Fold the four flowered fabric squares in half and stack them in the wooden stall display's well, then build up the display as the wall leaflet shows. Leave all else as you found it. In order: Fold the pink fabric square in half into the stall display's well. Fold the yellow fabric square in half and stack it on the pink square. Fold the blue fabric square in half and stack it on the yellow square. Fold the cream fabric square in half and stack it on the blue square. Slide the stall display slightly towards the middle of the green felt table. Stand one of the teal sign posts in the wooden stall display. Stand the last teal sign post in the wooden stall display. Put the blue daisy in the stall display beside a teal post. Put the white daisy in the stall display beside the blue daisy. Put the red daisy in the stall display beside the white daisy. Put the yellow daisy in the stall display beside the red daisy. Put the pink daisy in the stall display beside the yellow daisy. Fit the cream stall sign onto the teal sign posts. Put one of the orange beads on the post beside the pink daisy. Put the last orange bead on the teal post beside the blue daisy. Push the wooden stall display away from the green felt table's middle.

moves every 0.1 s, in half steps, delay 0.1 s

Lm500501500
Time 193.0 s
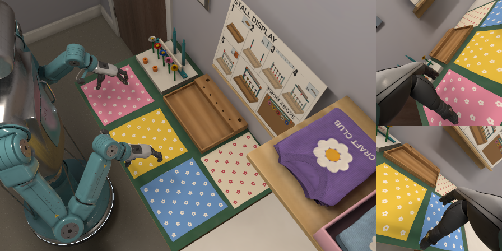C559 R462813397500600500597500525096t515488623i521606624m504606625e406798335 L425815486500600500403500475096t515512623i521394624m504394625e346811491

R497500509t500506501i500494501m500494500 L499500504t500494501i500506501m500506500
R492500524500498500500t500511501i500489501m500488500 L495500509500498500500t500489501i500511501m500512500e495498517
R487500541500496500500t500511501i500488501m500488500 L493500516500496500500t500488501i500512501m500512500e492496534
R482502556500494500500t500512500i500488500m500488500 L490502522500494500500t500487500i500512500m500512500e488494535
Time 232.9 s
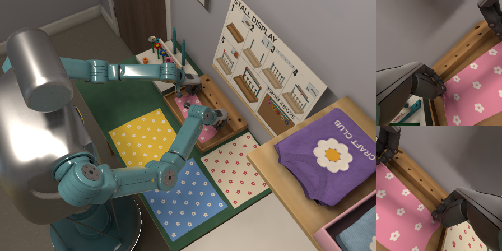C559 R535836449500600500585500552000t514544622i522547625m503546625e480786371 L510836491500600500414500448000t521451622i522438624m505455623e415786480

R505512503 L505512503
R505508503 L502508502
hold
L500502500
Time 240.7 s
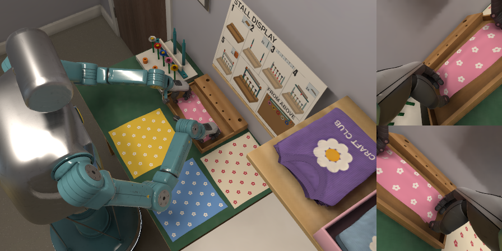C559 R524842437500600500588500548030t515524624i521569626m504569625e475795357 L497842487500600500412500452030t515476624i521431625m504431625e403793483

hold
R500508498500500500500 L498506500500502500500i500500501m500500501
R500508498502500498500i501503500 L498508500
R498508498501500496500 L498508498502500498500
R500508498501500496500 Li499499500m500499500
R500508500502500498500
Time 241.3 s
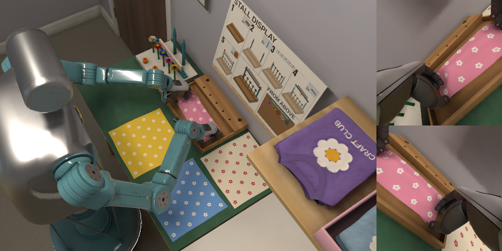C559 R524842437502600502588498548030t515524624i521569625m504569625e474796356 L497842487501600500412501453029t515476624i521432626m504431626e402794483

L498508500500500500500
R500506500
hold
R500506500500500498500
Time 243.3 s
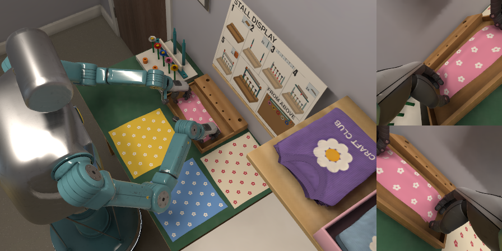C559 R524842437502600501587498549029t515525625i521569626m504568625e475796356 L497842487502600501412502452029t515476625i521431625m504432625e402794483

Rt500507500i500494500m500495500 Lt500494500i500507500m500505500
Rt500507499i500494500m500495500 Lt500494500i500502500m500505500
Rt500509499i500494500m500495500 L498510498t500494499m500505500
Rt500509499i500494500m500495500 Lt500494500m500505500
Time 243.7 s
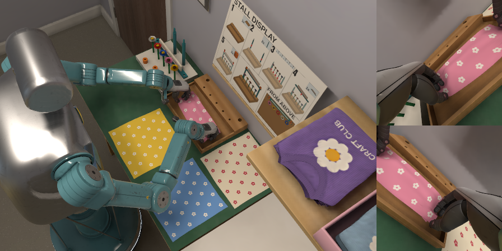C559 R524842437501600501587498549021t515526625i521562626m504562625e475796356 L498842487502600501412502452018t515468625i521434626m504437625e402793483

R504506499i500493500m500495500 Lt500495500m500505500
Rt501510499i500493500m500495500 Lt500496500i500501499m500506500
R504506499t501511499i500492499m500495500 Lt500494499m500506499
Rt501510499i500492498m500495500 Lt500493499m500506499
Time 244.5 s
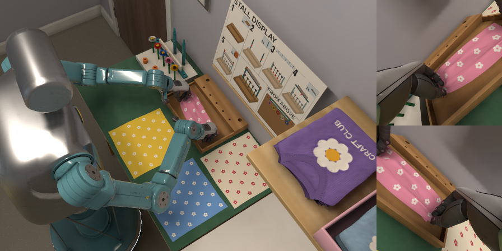C559 R524842437501600501587498549000t515534626i522548625m504549626e475796356 L498842487502600501412502453004t515458625i521434625m504444626e402793483

Rt501514496i499494498m500497499 Lt501487495i499510498m501508498
Rt503527489i498486493m501493496 Lt503473487i499518494m501512495
Rt505538481i496478488m501490493 Lt505464480i499523491m501516493
Rt506541478i497475486m501490493 L498508500
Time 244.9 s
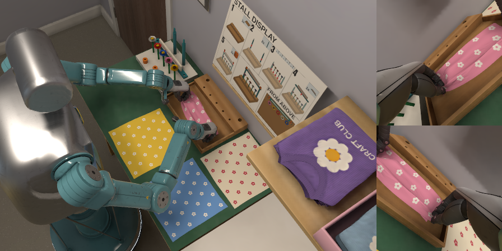C559 R524842437501600501587498549000t515537626i522549625m504546625e475796356 L498842487502600501412502452000t516454624i521438625m504444626e402793483

Lt504467482
Rt506537480 L496508499
hold
hold
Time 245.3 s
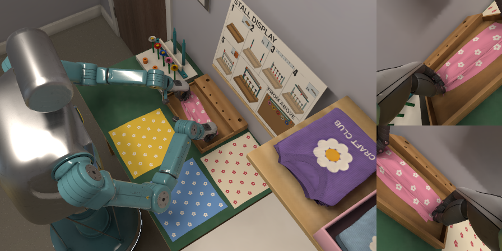C559 R524842437502600501587498549000t514543624i522548625m504543623e475796356 L498842487502600501412502453000t517452624i522438624m504446626e403793483

R502506500
R502508500
hold
R500506498
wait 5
R502502498 L496504499
R502496500 L496498499498498502500
R502486500 L498488500
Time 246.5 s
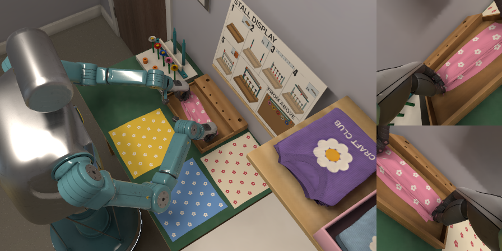C559 R524842437502600501587498549000t513543624i522548625m504543623e475796356 L497842487501600501412502452000t517452624i522438625m505446626e402794483

R502476502500500502500 L498478500
R502470502 L498472500
R502470502498500502500 L498470500498498502500
R502470502 L500470500
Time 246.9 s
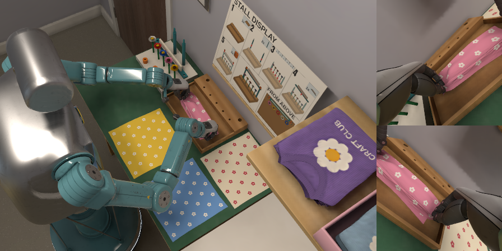C559 R524838437501600501587499549000t513543624i522548625m504543623e476795356 L497838486501600500412501452000t517452624i522438625m505447626e402793484

R500470502 L500470500
R500472500500498500500 L498472500500498502500
R500472502 L498474500
R502478502498500502500 L500476500
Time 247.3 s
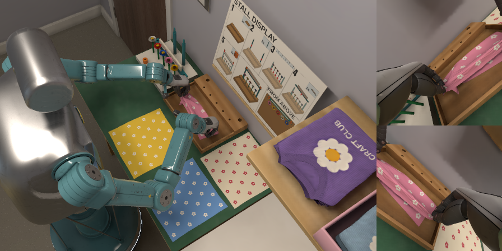C559 R525831437500600501587499549000t513543624i522548625m504543623e477794357 L497832487499600500413499450000t517452624i522438625m504447626e403792485

R502480502498500502500 L500480500
R500486500 L500486500
R500490500 L500490500
hold
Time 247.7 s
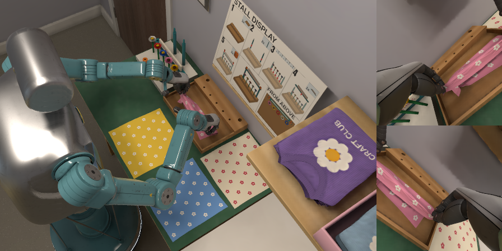C559 R525827438500600500587500550000t513543624i522548625m504543623e479792358 L496827486499600500413499450000t517452624i522438625m504447626e404791485

R502498500
R500500500
hold
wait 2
R500494500 L498492500500498500500
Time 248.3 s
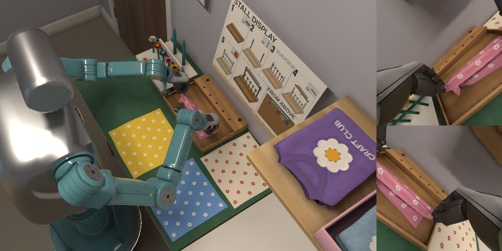C559 R525826438499600500587501549000t513543624i522548625m504543623e479792358 L496827486499600500413499450000t517452624i522438625m504447626e404791486

R498484498502498498500 L496484499500498498500
R496472499 L493474497501500496500
R493466497501500496500 L491468497501500496500
R493460497501500496500 L493460497503498495500
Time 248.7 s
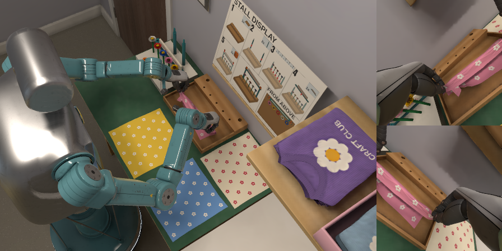C559 R524822437501600501586499550000t513543624i522548625m504543623e479792357 L496823486501600500414501450000t517452624i522438625m504447626e404791486

R493458497503498495500 L491456497503498495500
R493456497503498495500 L491454495503498495500
R491456497503498495500 L491454495503498495500
R493458497503498495500 L491458495503500495500e502490512
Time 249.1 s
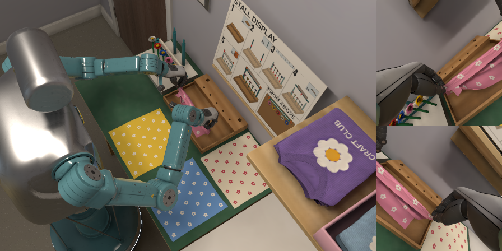C559 R523813437505600503586495551000t513543624i522548625m504543623e480791357 L494813485505600502415505448000t517452624i522438625m504447626e403790488

R495462497501498496500 L493462497501500496500
R495466497501500496500e512490498 L493468497
R495474497 L495472497502498498500
R496480499502500498500 L496478499
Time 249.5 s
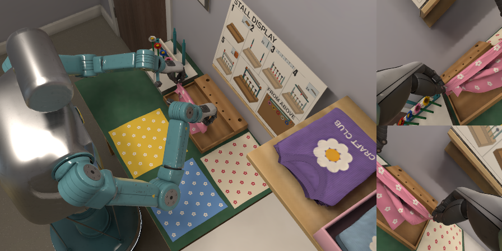C559 R522806436508600504585491551000t513543624i522548625m504543623e482790356 L492806485507600504415508448000t517452624i522438625m504447626e403788489

R498486500 L498484498502500498500
R500492500
hold
hold
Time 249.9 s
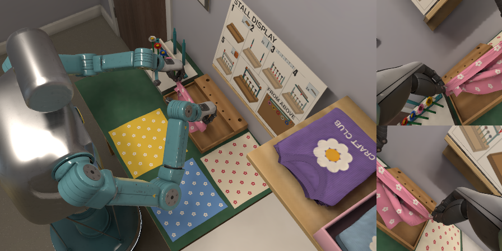C559 R521803436509600505585490552000t513543624i522548625m504543623e483789356 L492803484509600505415510448000t517452624i522438625m504447626e404788490

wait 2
R496492499502500498500 L498490498502500498500
R493480497503500495500 L493480497503500495500
R491468494505500493500 L491468495505500493500
R490460492505500491500 L489462494505500493500
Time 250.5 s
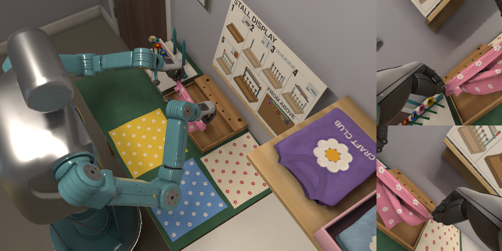C559 R521801436510599506585488552000t513543624i522548625m504543623e483789356 L492801484510599506415512448000t517452624i522438625m504447626e403788490

R486452492506500491500 L486452492506500491500
R486448490506500489500 L486448490506500489500
R486450490506500489500 L486448490506500489500
R486454492506500489500 L488454492506500491500
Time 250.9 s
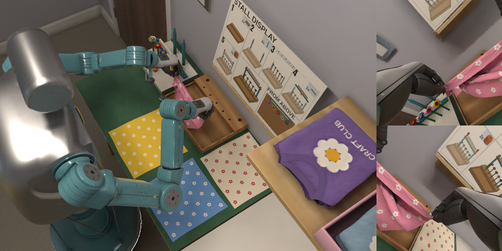C559 R518791434517598511584480551000t513543624i522548625m504543623e484788355 L489792483517598510416520449000t517452624i522438625m504447626e403787491

R489462494505500491500 L489460494506500491500
R491468495505500493500 L491468495505500493500
R493476497503500495500 L493476497503500495500
R495482497502500498500 L495484497
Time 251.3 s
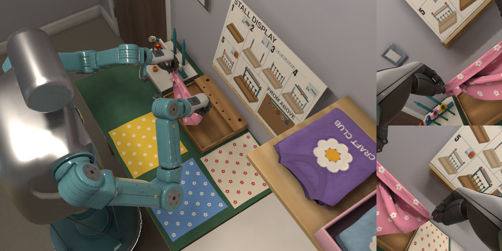C559 R517784433523596514582473550000t513543624i522548625m504543623e485787355 L487784481523596514418527450000t517452624i522438625m504447626e404786492

L498492498502500498500
hold
R500500500
hold
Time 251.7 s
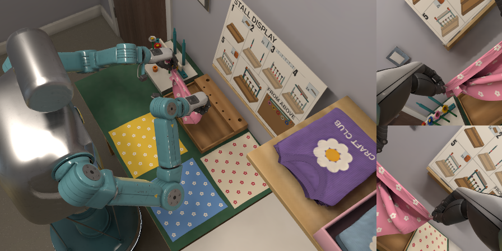C559 R516781433525596515582471550000t513543624i522548625m504543623e485787355 L487781481525596515419529450000t517452624i522438625m504447626e404785492

hold
hold
Li499491501
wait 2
Lt500481487
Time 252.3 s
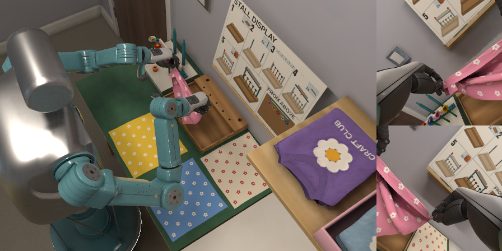C559 R516781433525596515582471550000t513543624i522548625m504543623e485787356 L487781481525596515419530450000t520438619i522427626m505453623e404785492

hold
hold
hold
hold
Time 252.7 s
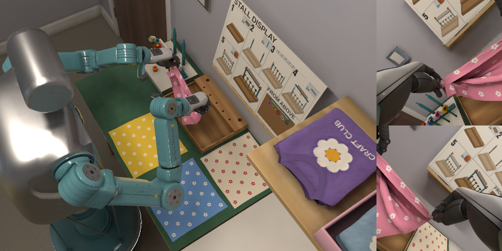C559 R516781433525596515582471550000t513543624i522548625m504543623e485787356 L487781481525596515418530450000t519427612i521423626m505459619e404785492

hold
hold
hold
hold
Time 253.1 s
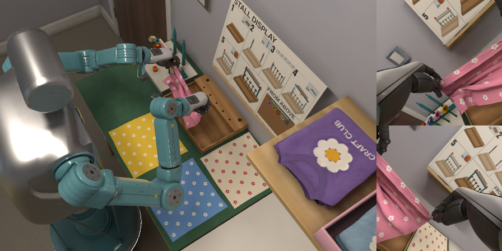C559 R516781433525596515582471550000t513543624i522548625m504543623e485787356 L487781481525596515418530450000t519427612i521423626m505459619e404785492

hold
hold
hold
hold
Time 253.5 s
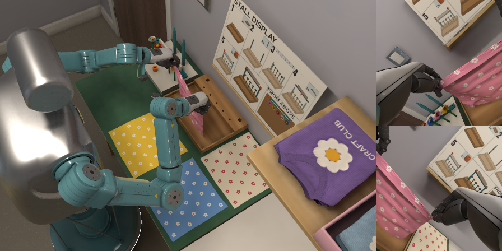C559 R516781433525596515582471550000t513543624i522548625m504543623e485787356 L487781481525596515418530450000t519427612i521423626m505459619e404785492

hold
hold
hold
hold
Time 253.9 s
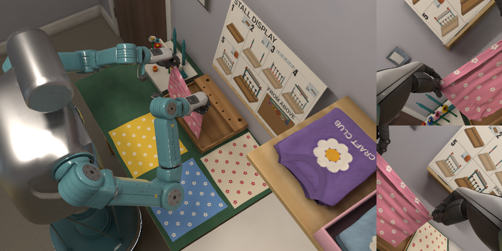C559 R516781433525596515582471550000t513543624i522548625m504543623e485787356 L487781481525596515418530450000t519427612i521423626m505459619e404785492

hold
hold
hold
hold
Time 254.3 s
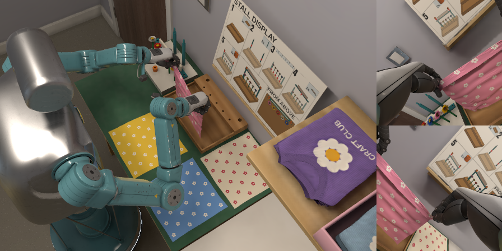C559 R516781433525596515582471550000t513543624i522548625m504543623e485787356 L487781481525596515418530450000t519427612i521423626m505459619e404785492

hold
hold
hold
hold
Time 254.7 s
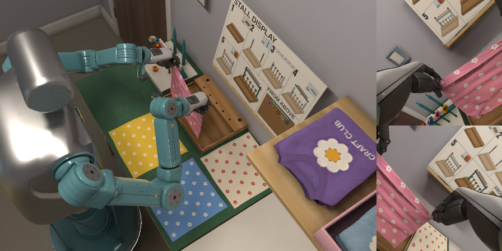C559 R516781433525596515582471550000t513543624i522548625m504543623e485787356 L487781481525596515418530450000t519427612i521423626m505459619e404785492

hold
hold
hold
hold
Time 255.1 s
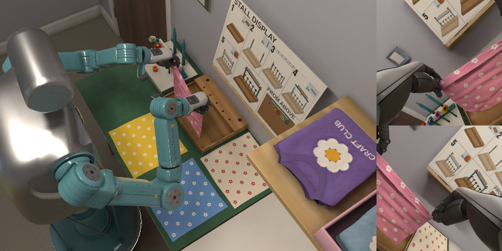C559 R516781433525596515582471550000t513543624i522548625m504543623e485787356 L487781481525596515418530450000t519427612i521423626m505459619e404785492

hold
hold
hold
hold
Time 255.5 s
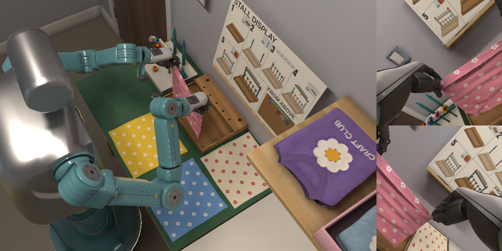C559 R516781433525596515582471550000t513543624i522548625m504543623e485787356 L487781481525596515418530450000t519427612i521423626m505459619e404785492

hold
hold
hold
hold
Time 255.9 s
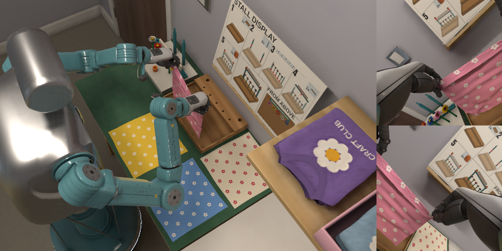C559 R516781433525596515582471550000t513543624i522548625m504543623e485787356 L487781481525596515418530450000t519427612i521423626m505459619e404785492

hold
hold
hold
hold
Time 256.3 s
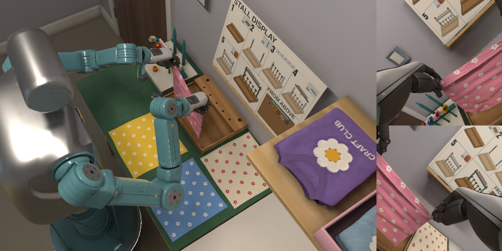C559 R516781433525596515582471550000t513543624i522548625m504543623e485787356 L487781481525596515418530450000t519427612i521423626m505459619e404785492

hold
hold
hold
hold
hold
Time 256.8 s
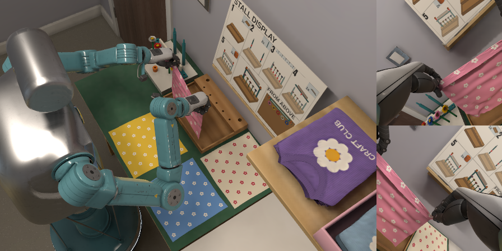C559 R516781433525596515582471550000t513543624i522548625m504543623e485787356 L487781481525596515418530450000t519427612i521423626m505459619e404785492

hold
hold
hold
hold
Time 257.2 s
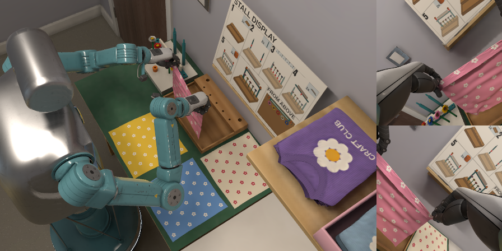C559 R516781433525596515582471550000t513543624i522548625m504543623e485787356 L487781481525596515418530450000t519427612i521423626m505459619e404785492

hold
hold
hold
hold
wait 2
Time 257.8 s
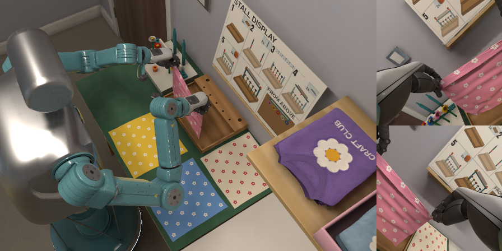C559 R516781433525596515582471550000t513543624i522548625m504543623e485787356 L487781481525596515418530450000t519427612i521423626m505459619e404785492

hold
hold
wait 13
R495500497502500498500 L493500495
R491500494 L484500491e491500506
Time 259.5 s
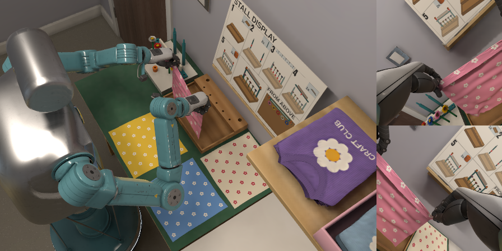C559 R516781433525596515582471550000t513543624i522548625m504543623e485787356 L487781481525596515418530450000t519427612i521423626m505459619e404785492

R484502491502500498500 L477502486502500498500
R482502489502500498500 L473506485
R480504489502500498500 L470512481502502498500
R481506487502500498500 L471514483502502498500
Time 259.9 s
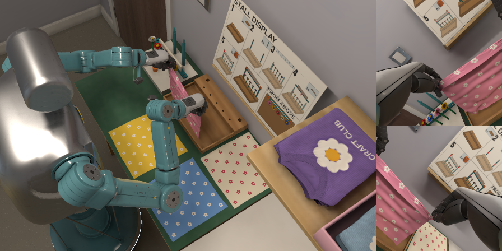C559 R513781431527595516581469549000t513543624i522548625m504543623e484788354 L482781478526595516419531450000t519427612i521423626m505459619e402786493

R482506489501500496500 L473516485502500498500
R482508489503500495500e497508482 L477518486504500497500
R484516491503500495500e492510477 L481522487503500495500
R486524490505500493500e485516472 L484528491503500493500
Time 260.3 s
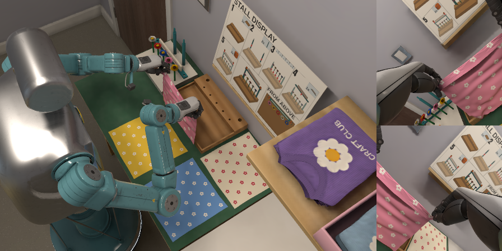C559 R510782429529594517580466549000t513543624i522548625m504543623e483790351 L477784475528594517419533451000t519427612i521423626m505459619e397790492

R486530492505500491500e480518469 L486532492505500493500
R489530494505500491500 L491532494506500491500
R498522500505500493500 L500524500505500491500
R507514505505500495500 L507514505503500493500
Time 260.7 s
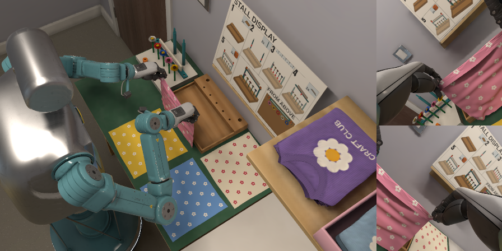C559 R507787427534592520578460548000t513543624i522548625m504543623e479794344 L474790474533592520421539453000t519427612i521423626m505459619e389793492

R518508511503500495500 L519508513503500495500
R527506515503500493500 L527506517503500495500
R534502520505500493500 L534504520503500493500
R536502522505500493500 L536504522503500493500
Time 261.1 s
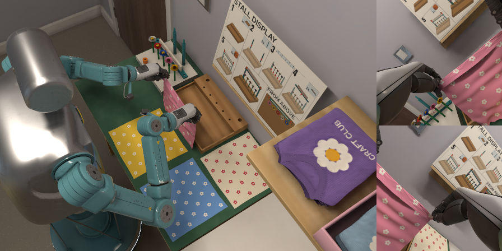C559 R510790429538589523576455546000t513543624i522548625m504543623e478794343 L478793476538590523423544454000t519427612i521423626m505459619e388794492

R536504522503500495500m501492495 L536504522503500493500e509492506
R534506520503500495500 L536506522503500493500e509492506
R532506519503500495500 L534508520503500495500
R529506517503500495500 L529508517503500495500
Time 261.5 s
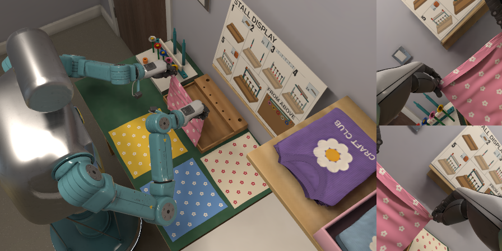C559 R518791434542587525575451545000t513544624i522548625m504543623e480793345 L486794480541588525425548455000t519427612i521423626m505459619e389793493

R529506517503500495500 L527506517503500495500
R529508517503500495500 L527508517
R527510517e507492505 L529510517501500496500
R527510517504500497500 L529512517501500496500
